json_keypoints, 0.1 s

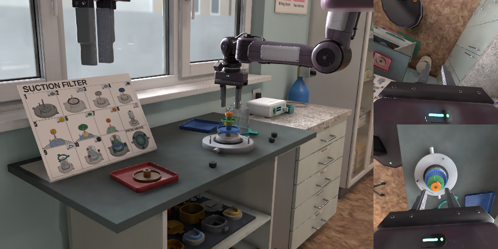R 441 -382 161, 0 0 -100, 98 -20 0, 46. L 401 497 397, 0 0 -100, 0 100 0, 30. Base. Camera 92 948 438, 35 -90 -25, -93 -37 1
{"right": {"points": [441.5, -382.0, 281.4, 408.9, -375.6, 161.5, 473.6, -388.7, 161.3]}, "left": {"points": [400.8, 496.6, 517.3, 400.7, 521.7, 397.3, 400.6, 471.4, 397.3]}, "base": [0.0, 0.0, 0.000]}

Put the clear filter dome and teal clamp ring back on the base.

{"right": {"points": [444.3, -410.2, 289.3, 412.5, -400.2, 169.4, 475.3, -420.7, 169.2]}, "left": {"points": [400.3, 496.3, 517.4, 400.2, 521.5, 397.5, 400.1, 471.2, 397.4]}}
